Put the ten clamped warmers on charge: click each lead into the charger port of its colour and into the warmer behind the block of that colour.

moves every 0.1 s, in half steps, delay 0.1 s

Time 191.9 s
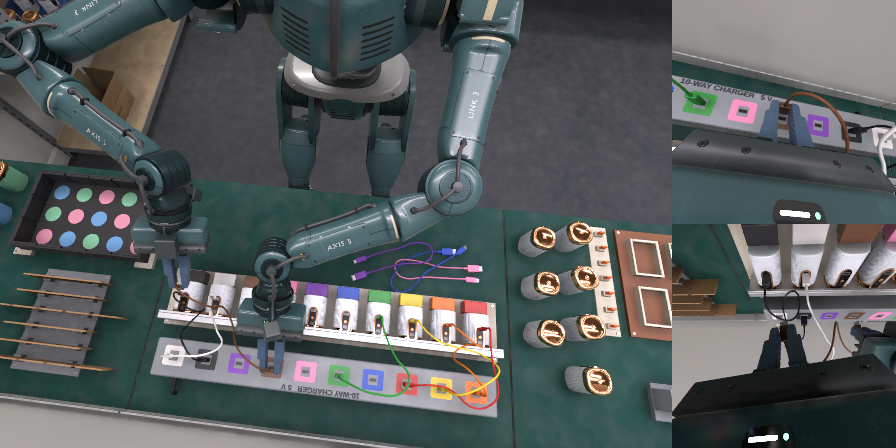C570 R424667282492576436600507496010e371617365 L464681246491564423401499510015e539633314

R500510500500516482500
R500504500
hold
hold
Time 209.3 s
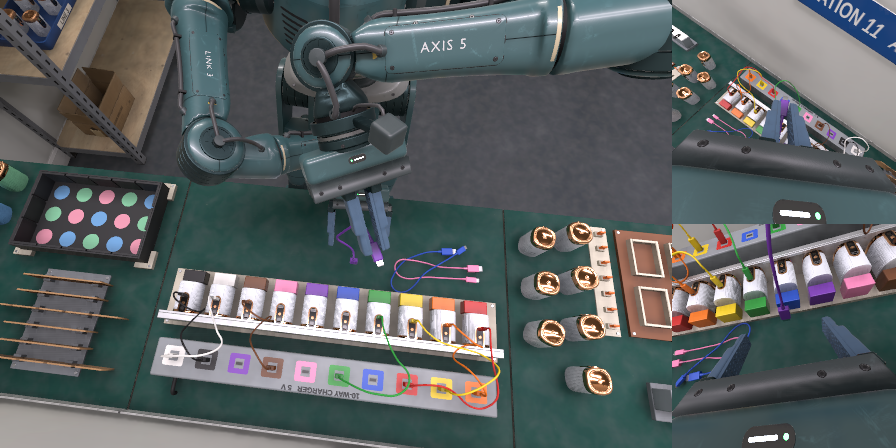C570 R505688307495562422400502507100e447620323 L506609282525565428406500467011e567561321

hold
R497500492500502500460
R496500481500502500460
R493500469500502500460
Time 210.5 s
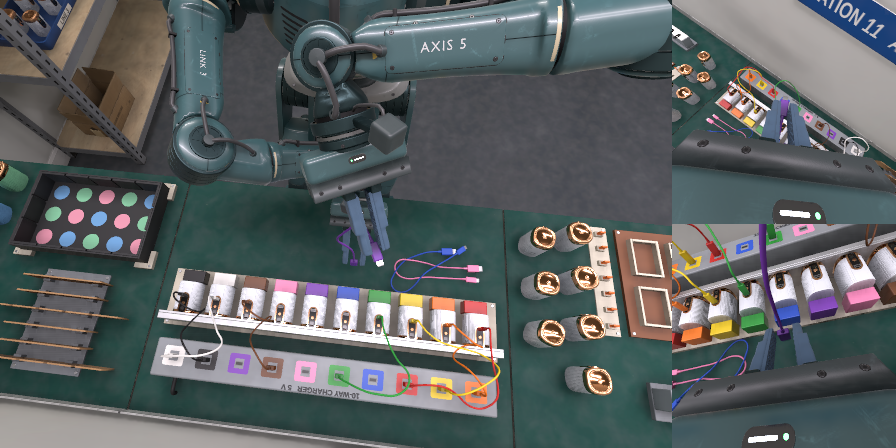C570 R504688298493562422401502511016e445618322 L506609282525565428406500467011e567561321

hold
hold
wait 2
R494488495 L513508495497494510500
R485476490 L527516489494486521500
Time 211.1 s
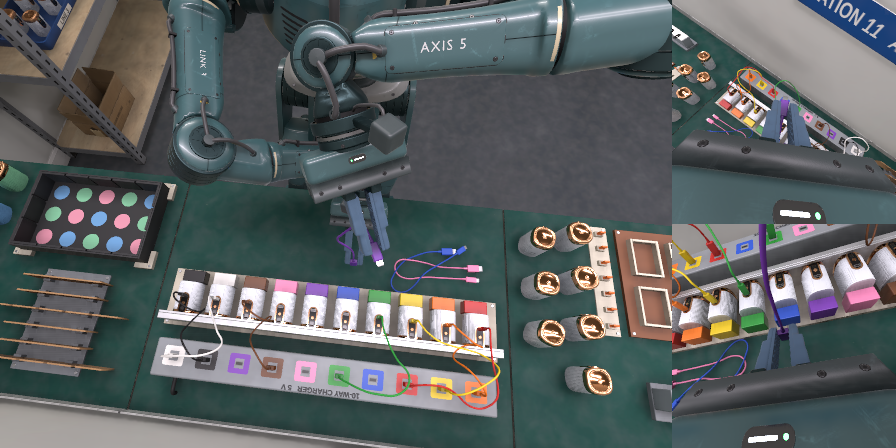C570 R503688298493562422401502510015e444618322 L507609282524565428406497466011e568562321

R474458483 L550528484490474537500
R464442478 L567538480488466549500
R461432475 L575544476487460557500
R459432473 L577546475489458557500
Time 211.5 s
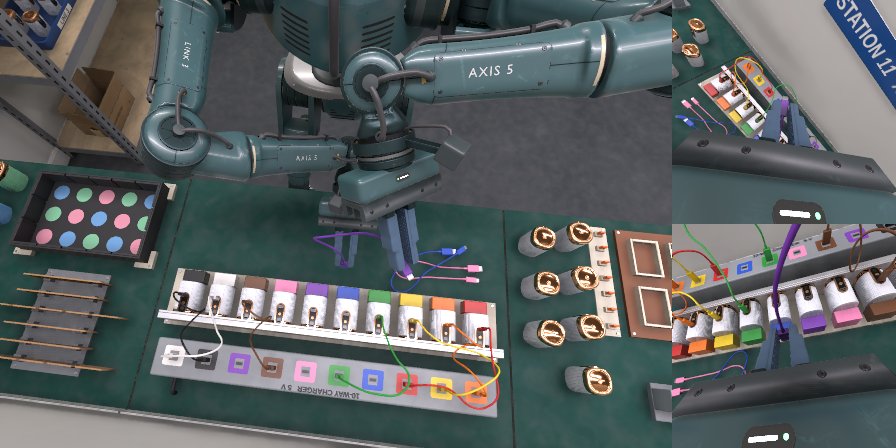C570 R496676294493562422401502510015e435609321 L519616278519567428423464447011e584570321

R455434471 L571546476489458557500
R450440464500502500500 L557548478489458557500
R437456449 L516552484491458557500e530544503
R424474429 L473556489493456558500
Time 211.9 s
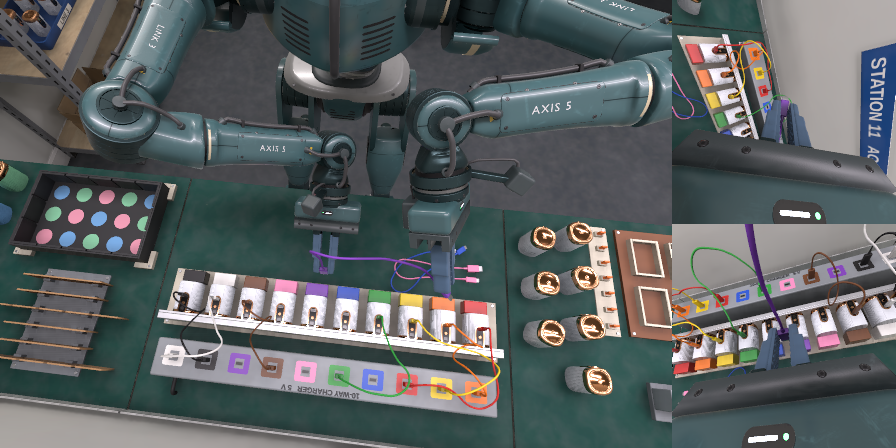C570 R486664286493562422401502511015e422599323 L531627273512569428465436432011e597582324

R409490413e427472526 L434560492494456556500
R404498404e430478528 L414564496496456556500
R403500402502500502500e434492529 L406564497497456558500
R404502404e442498528 L406564497497454558500
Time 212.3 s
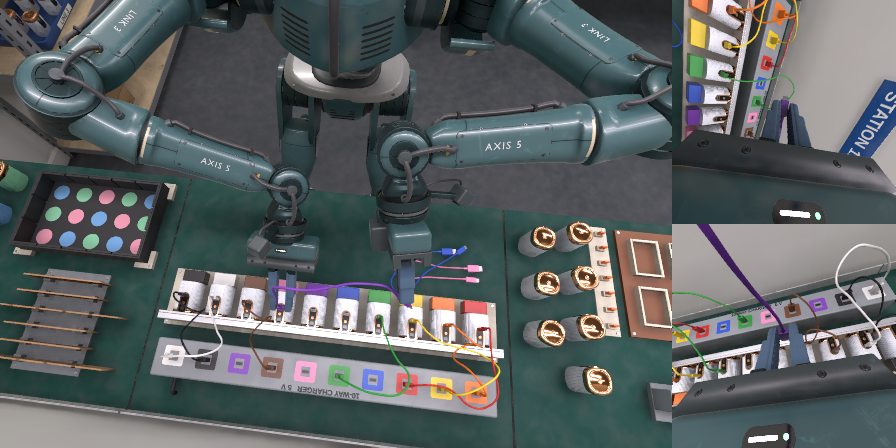C570 R466662266492562422401502511015e406595329 L514640272507571430516430431011e585591315

R412512411e461504520 L414564498498454556500
R425522421 L428560500500456556500
R450546444 L452552500502456557500
R476566467 L476546501502454557500
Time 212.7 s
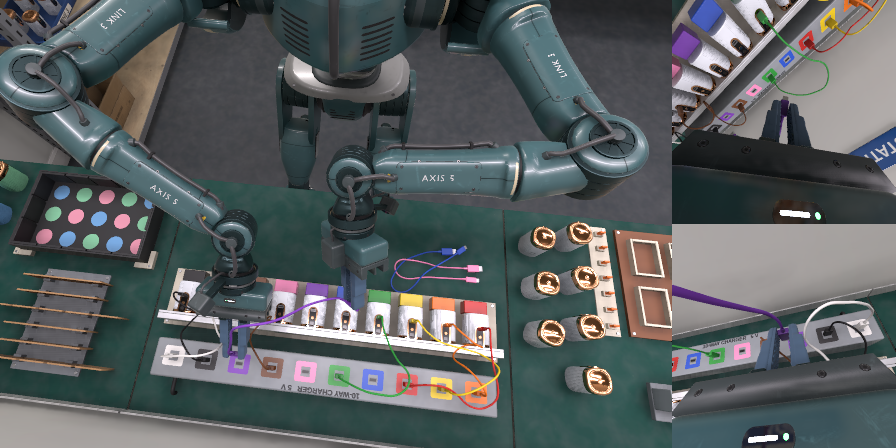C570 R450668249492562422401501511015e401598331 L499653272501573432564447444011e573605310

R494564485 L490544501504452555500
R501548494 L496542502504452555500
R502530498 L498540502504454553500e515550512
R502518500 L498538502506456549500e515542512
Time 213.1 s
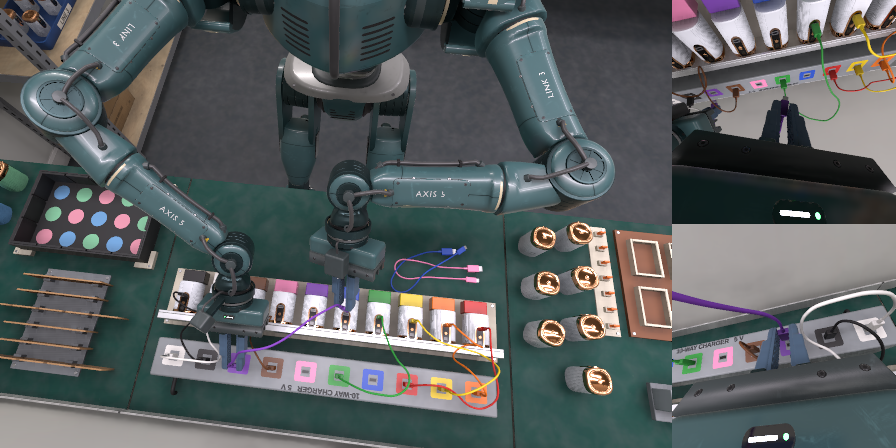C570 R449678247492562422401501511015e403605330 L497662273495574433594481472011e575617311

R500508500 L500530500506466539500e511536511
L500520500503478527500
L500508500503488512500
L500502500
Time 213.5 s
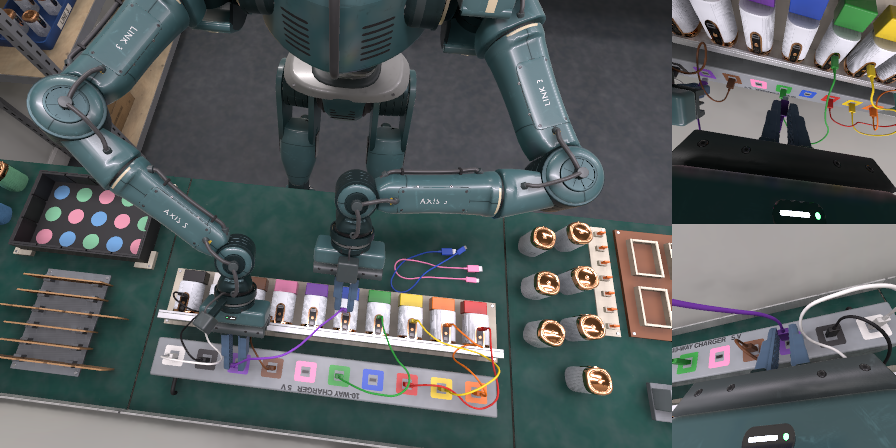C570 R449679247492562422401501511015e404606330 L497666272492575435599502490011e577623313

L500500500500500500500
hold
hold
R498504502
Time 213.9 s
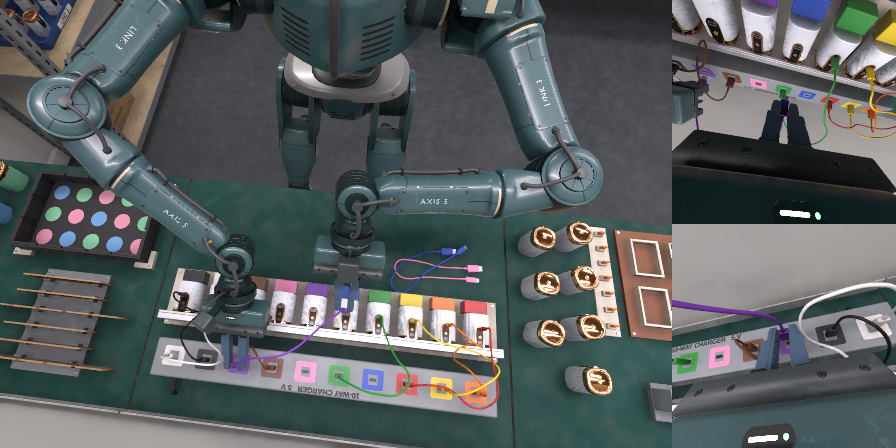C570 R449679247492562422401501511015e404606330 L497666272492575435599502490011e577623313

R496508504500502502500
R496510504498504502500
R498508502 L500500500
R500508502
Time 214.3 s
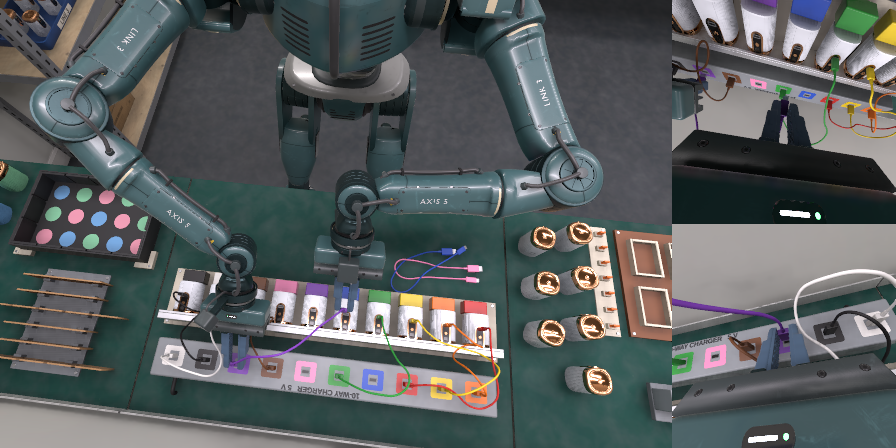C570 R448681248490561422401501513015e404607330 L497666272492575435599502490011e577623313

R500508502
R500512500
R500514500
R500518500
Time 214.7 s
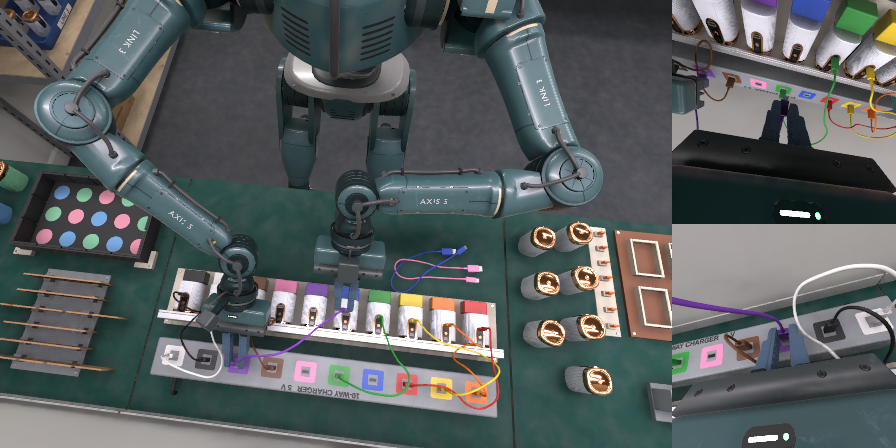C570 R448683248490561421401501513015e404609330 L497666272492575435599502490011e577623313

R500522500
R500528500
R500532500
R500528500
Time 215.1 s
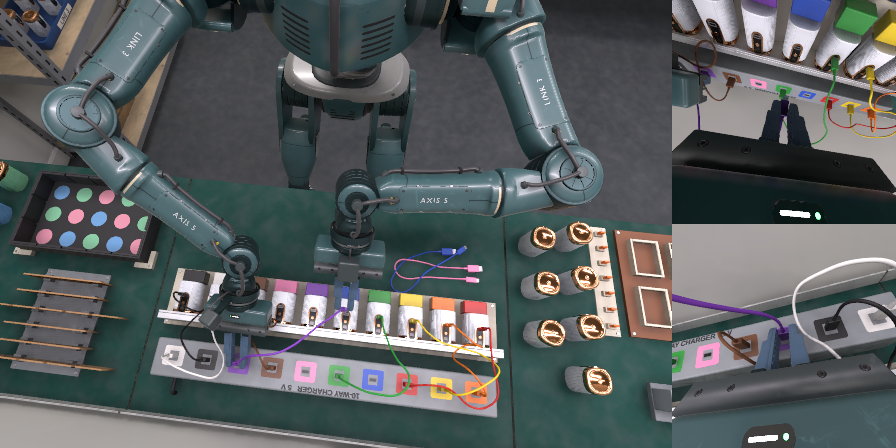C570 R448685248490560421401501513015e405611329 L497666273492575435599502490011e577623313

R500526500
R500516500 L498504496
R500504500
R500502500
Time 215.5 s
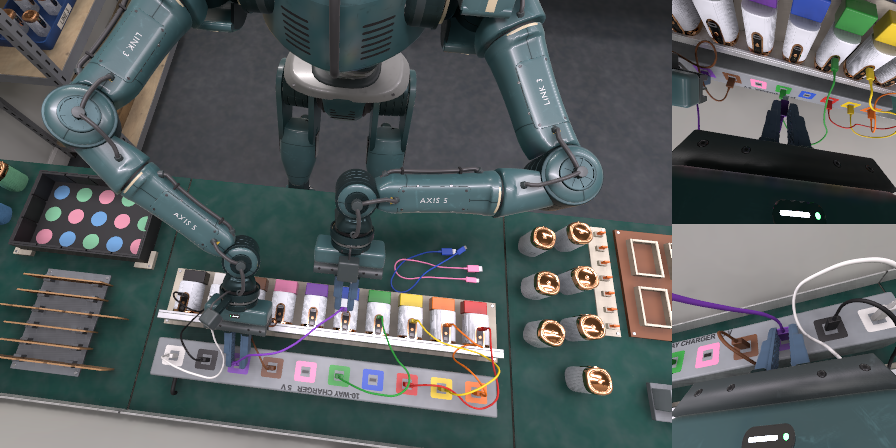C570 R448685248490561421401501513015e404610329 L497667272492575435599502490011e577623313

hold
hold
hold
R500502500502500500519
hold
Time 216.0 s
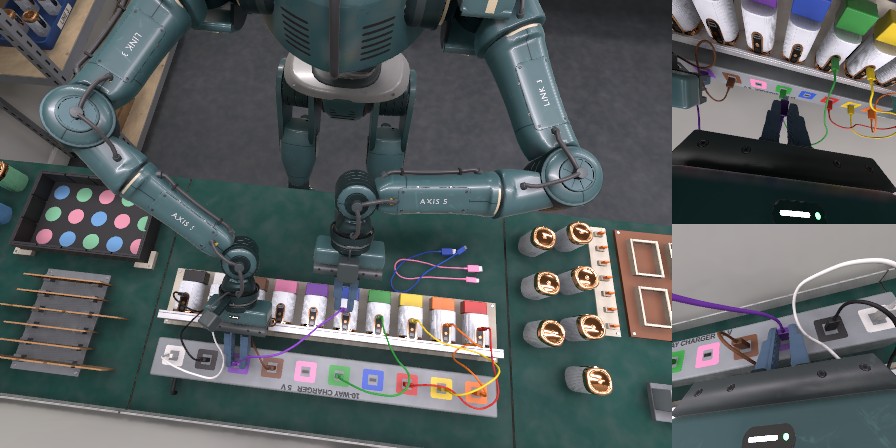C570 R448685248490561421401501513015e404610329 L497666272492575435599502490011e577623313

hold
hold
R500498500
hold
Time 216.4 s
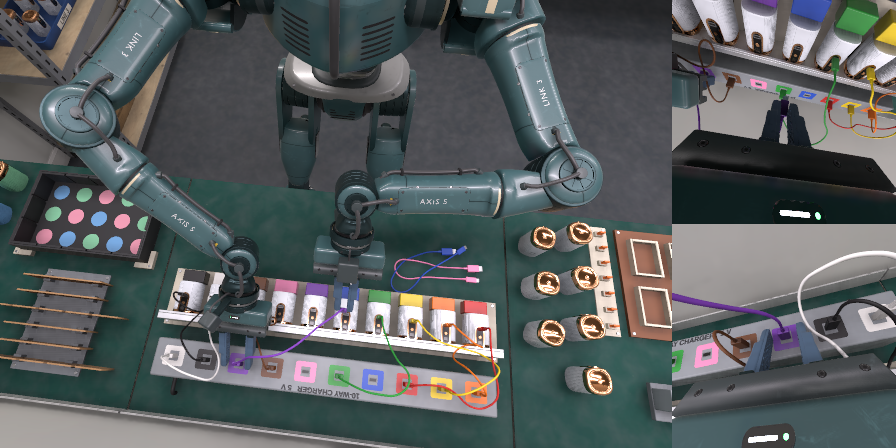C570 R448685248490562422401501513033e405610329 L497666272492575435599502490011e577623313

R500498502
R503488512
R503476527
R507456547e477466511 Le498500500
R509442563e470456517 Le498500500
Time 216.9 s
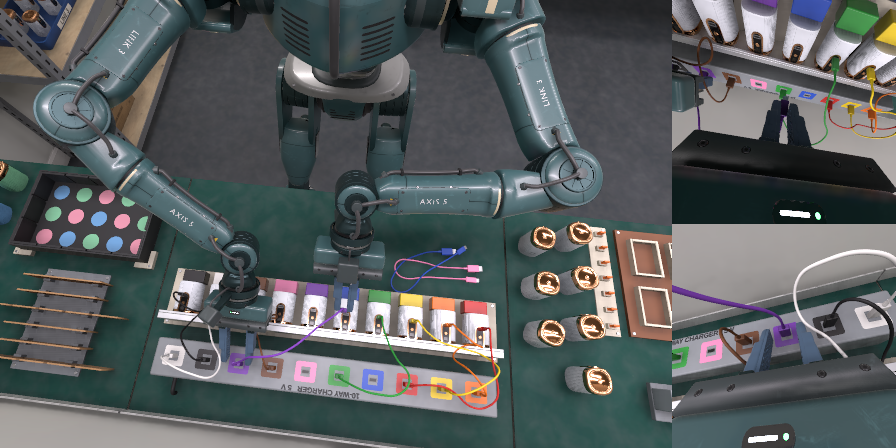C570 R449681252490562422401500513034e401606331 L497667272492575435599502490011e577623313

R511436580e467456520 L498500502
R512442592e467460522 L496500502
R510454604498498500500 L485502506
R503466613498496500500 L473506511
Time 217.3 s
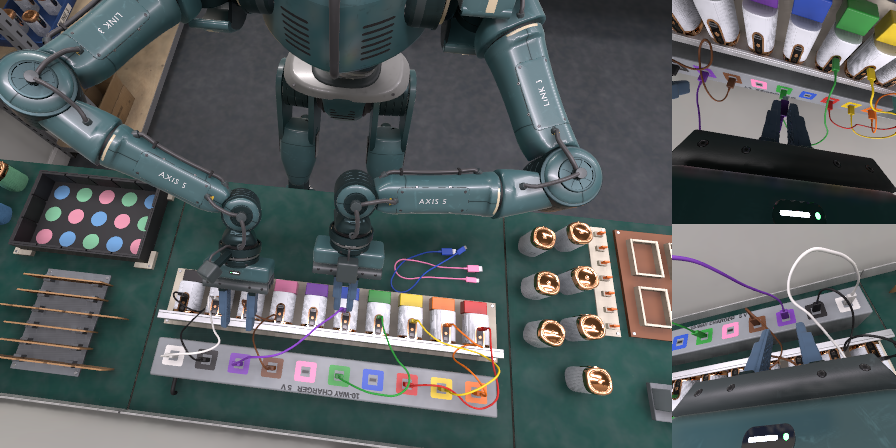C570 R451668270490561422401500512034e394598336 L497666273492575435599502490011e575623313

R489480610498490500500 L460508518
R475496598496482500500e433516561 L452510519
R464526582494476497500e416554585 L454516517
R460558570494474497500e413582607 L458526513
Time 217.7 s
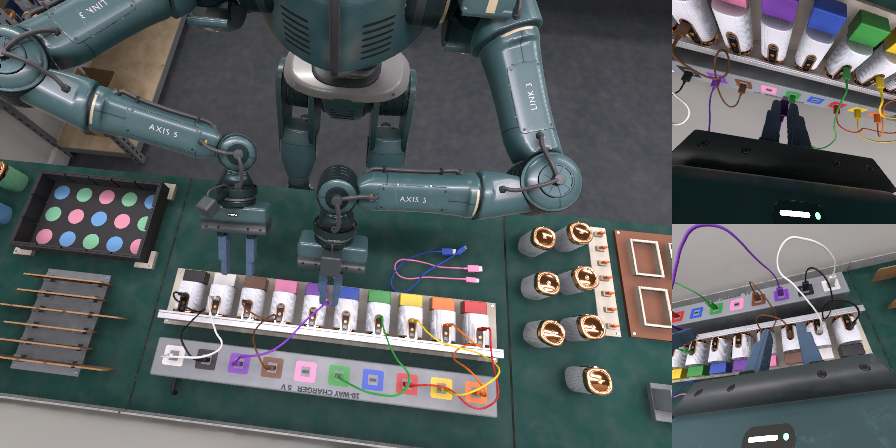C570 R448665292499559419400501503034e380602348 L488669276492576435599502490011e566626311

R458594552492476499500e436588599 L471546503
R459618538492478499500 L486564496
R469610529496480500500e479556558 L497562494
R477580522498484500500e489542543 L498548496500500500500
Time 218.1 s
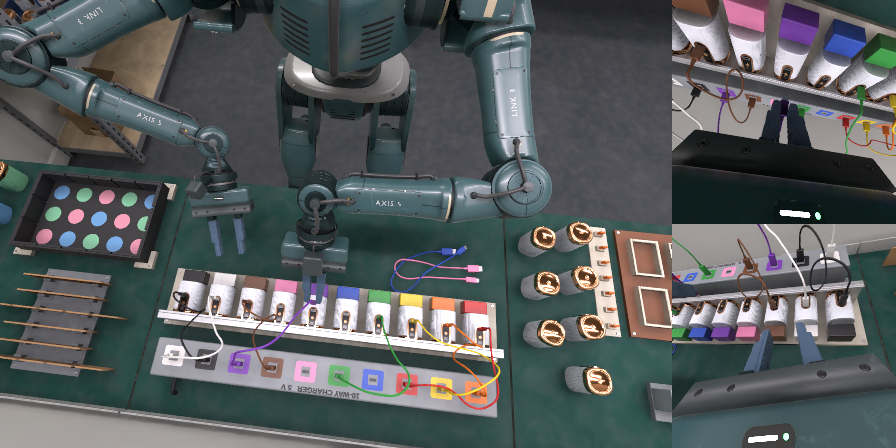C570 R440686302513555417401502486034e371618366 L483679277492576435600502490011e562632313

R489542511 L498530498
R496514504 L500518498
L502510500
hold
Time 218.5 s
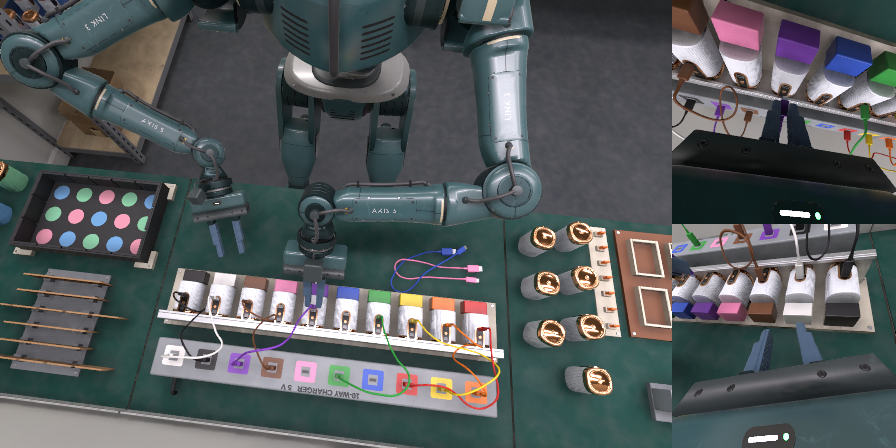C570 R438694304517554418402502481034e370620368 L483685276492576435600502490011e562634313

L500500500
hold
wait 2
L496504498
L494510495502500502500
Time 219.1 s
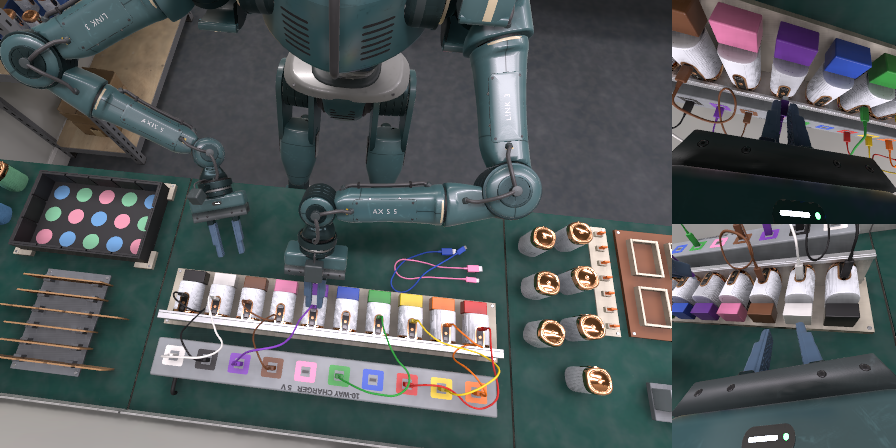C570 R438693304517554418402502481034e370620368 L483685276492576435600502490011e561634313

L496512498
L498508498
L498508498
L498508500
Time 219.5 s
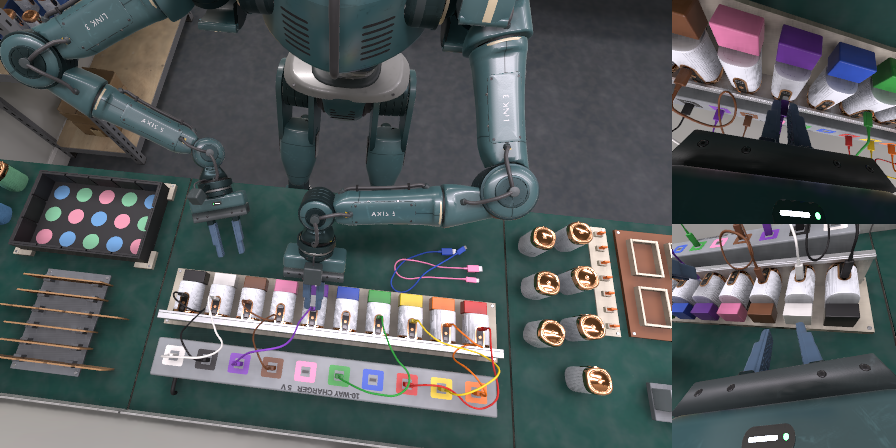C570 R438693304517554418402502481034e370620368 L482687276492576436600503491011e561635314

L500510500
L502514500e500500500
L502518500
L502524500
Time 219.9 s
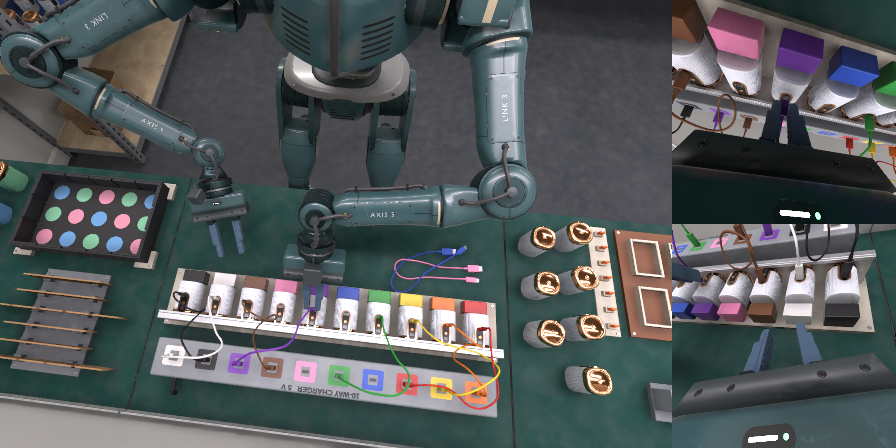C570 R438693304517554418402502481034e370620368 L482689276491575435599503490011e561635314

L502532500
L502540500
L502542500
L500532502
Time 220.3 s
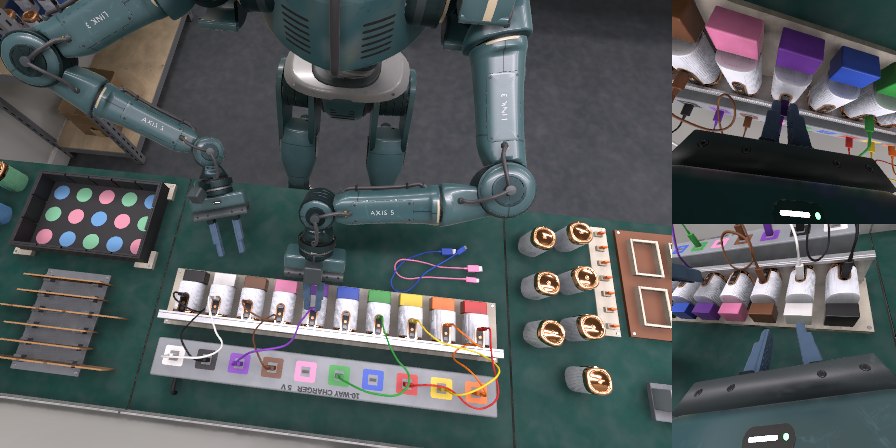C570 R438693304517554418402502481034e370620368 L482691275491574433600503491011e560636315

L500514502
L500502502
L500500502
R500500500
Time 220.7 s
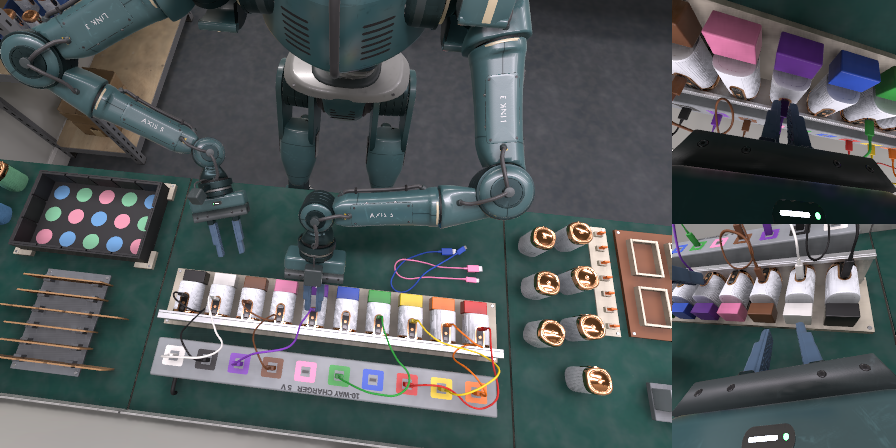C570 R438694304517554418402502481034e370620368 L482691275492575435600503491011e561636314

hold
hold
L500500502500500500519
hold
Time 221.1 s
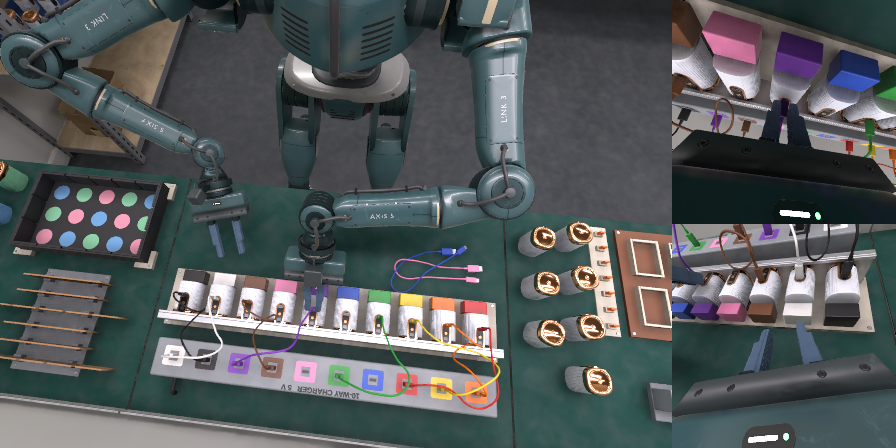C570 R438694304517554418402502481034e370620368 L482691276492576435600503491014e561636314

hold
hold
L500496502
R496498500 L501484510
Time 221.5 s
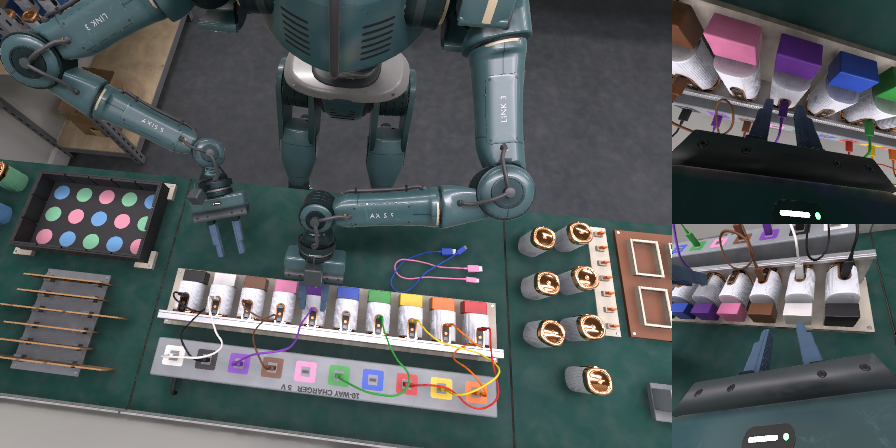C570 R438694304517554418402502481034e370620368 L482690276492576435600503490030e561636314

R492494501500502498500e494500515 L504470521
R484490502500504498500e491500523 L506450537500502500500e511476491
R477488503502506500500e489496527 L510436552501506494500
R475486503502506502500 L520442553502520480500
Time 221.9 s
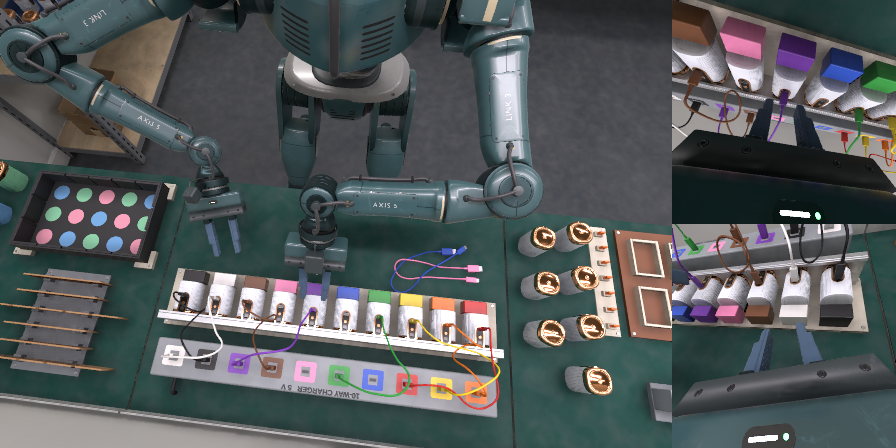C570 R434692304515554418401503484034e368620373 L483680283491576435599502488030e563632313

R475486505502508500500 L533460544502536464500
R475484503502508500500 L546482536502556448500
R473484503502508500500 L551494530503570436500
R473486503502506500500 L555502527506576432500e529436491
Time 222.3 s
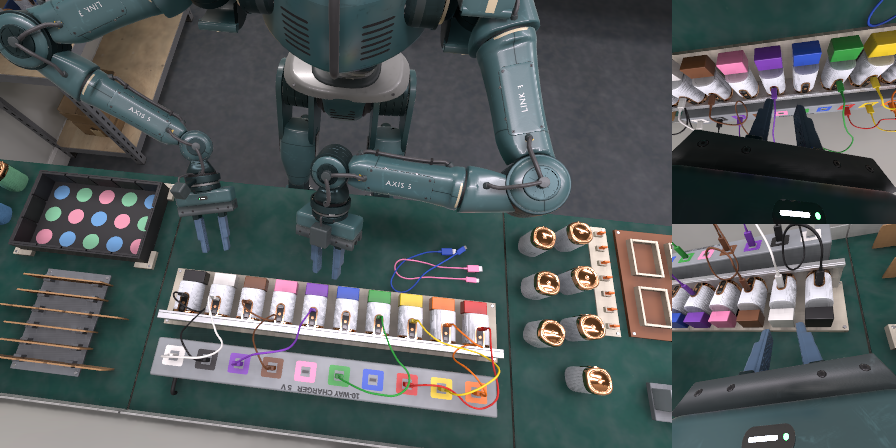C570 R429688305511556418401502489034e366617377 L492675291494579439583470452030e568622311

R473486503502506500500 L555502527508578432500e531434493
R475486503502506500500 L555504527509580437500e530440499
R475486503502506500500 L556508525511580439500e528444503
R473490503504508500500 L554516516511582439500e526444503
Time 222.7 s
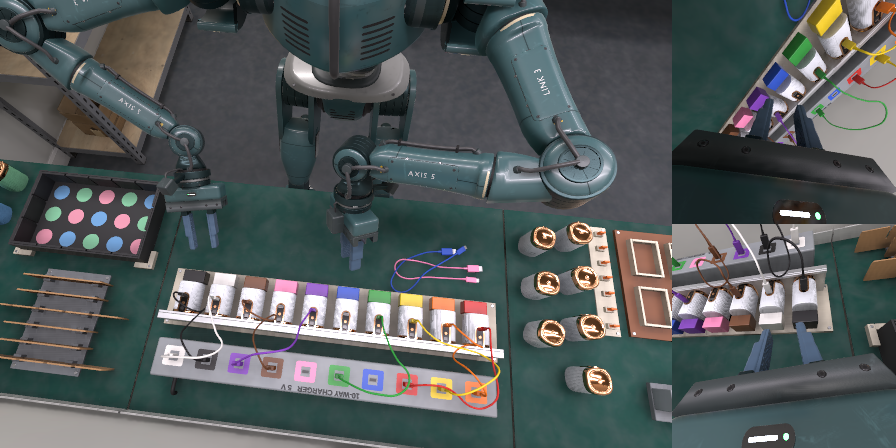C570 R424685306507557418400502493034e365614382 L503676297498584445522447418030e575609310

R473496503504508500500 L553524510511584441500
R473500503502506500500 L551532508513584443500
R475502503502506500500 L552534504512584447500
R475508505502508500500 L552536504514586449500
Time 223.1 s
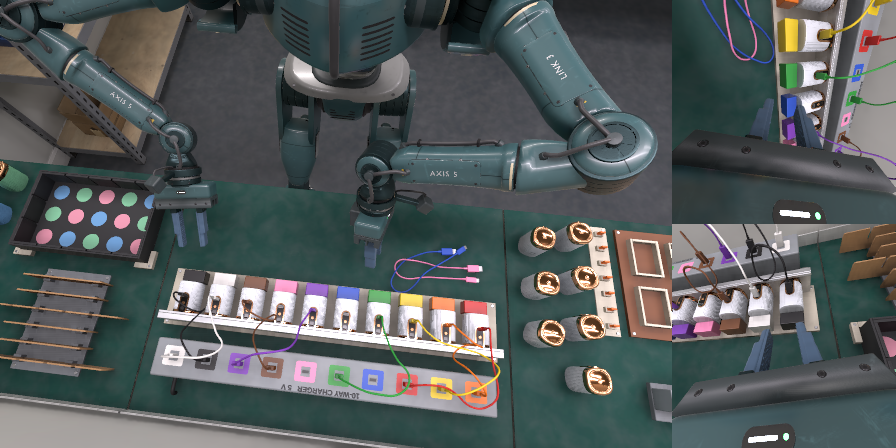C570 R418685306503559419400502499034e364613386 L514682299502588452449459424030e580600312

R475508503502508500500 L552536502516588449500e523484511
R473506503502506500500 L544538503515586453500e533516514
R475506503502506500500e499496512 L536540504515580459500e534530516
R477506505502506498500e499492506 L524538503509560471500e520528504
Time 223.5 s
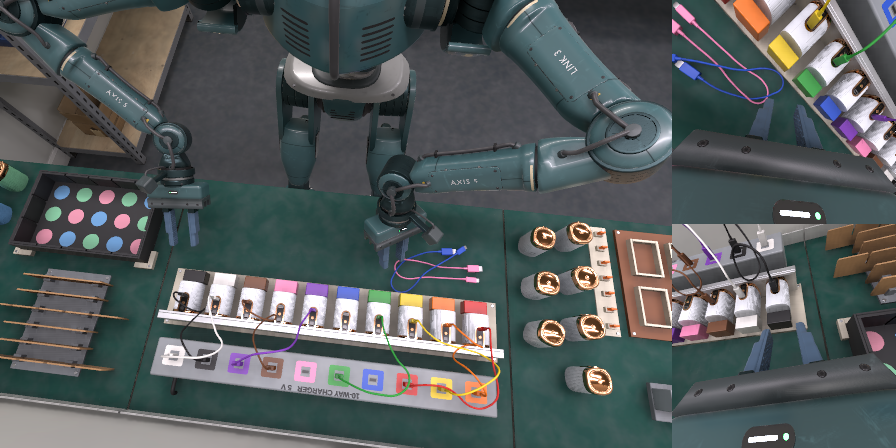C570 R413686307499560420400502504034e363613388 L524691300504591460406490469030e586601314

R475506503502508500500e499494506 L510532499506538483500e506526501
R473508503502508500500e499498510 L504526502503518490500e504530500
R475508503502506500500 L500514500e508522503
R482504502502504500500 L500508500
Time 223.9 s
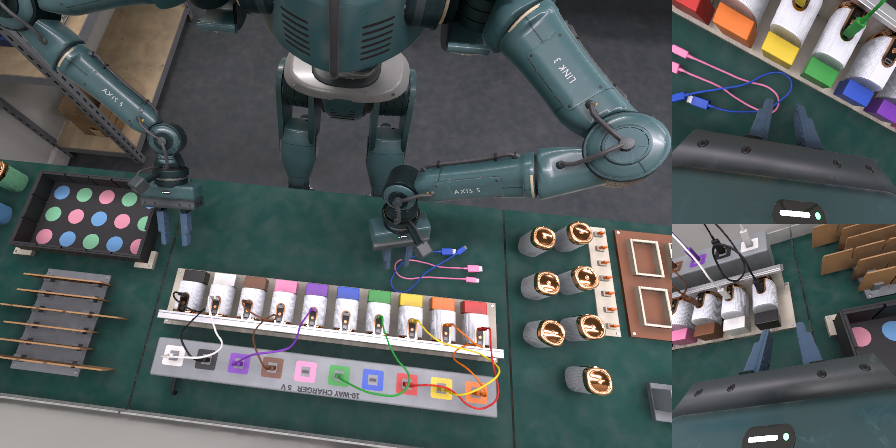C570 R408688308495561421400503509034e363611390 L525696300505592461401499486030e587606315

R488504503 L500504500500500500500
R494502501500502500500
L500500500
hold
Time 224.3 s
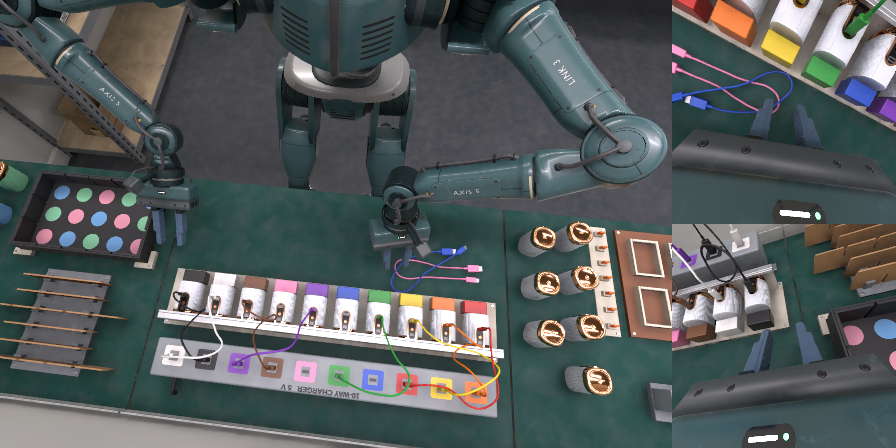C570 R406688308493562422401503510034e363611391 L525696300505592461401499486030e587607315

hold
hold
L500508486500500500483
L499516472
L499526458
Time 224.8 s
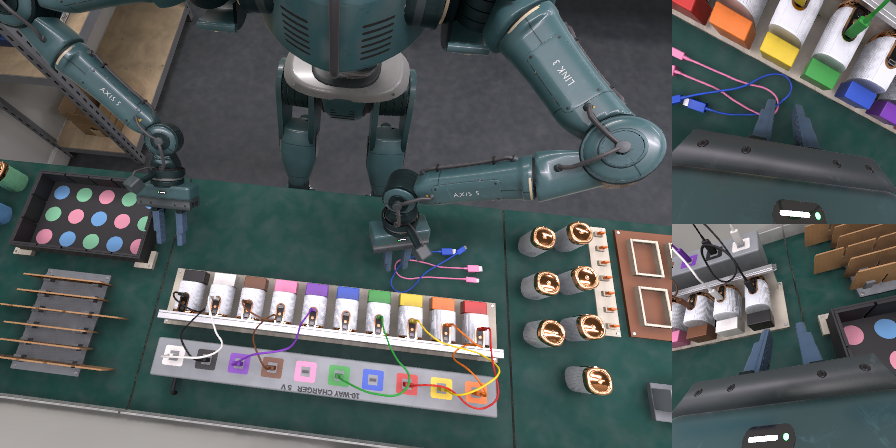C570 R406688308493562422401503510034e363611391 L525698297505592461401499486015e587608315

L498532451
L499534460
L499532476
L499524490
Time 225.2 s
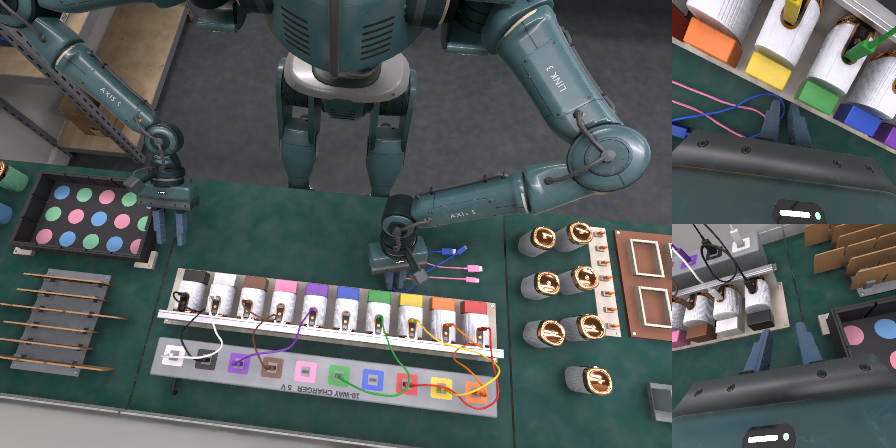C570 R406688308493562422401503510034e363611391 L525705289505592461401499486013e584611314

L500516498
L500508500
hold
hold
